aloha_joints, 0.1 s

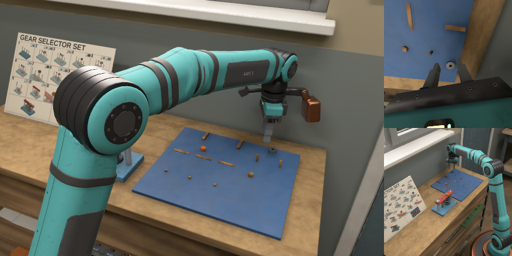R joints 39 19 82 0 79 49, 670 -492 79, -1 1 -100, 100 4 -1, 40. Base. Camera -205 -327 619, 85 6 -52, 9 -100 3
[0.680, 0.328, 1.436, 0.001, 1.383, 0.848, 0.36, 0.000, 0.000, 0.000]

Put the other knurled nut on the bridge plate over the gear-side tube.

[0.705, 0.364, 1.410, 0.004, 1.362, 0.764, 0.36, 0.000, 0.000, 0.000]
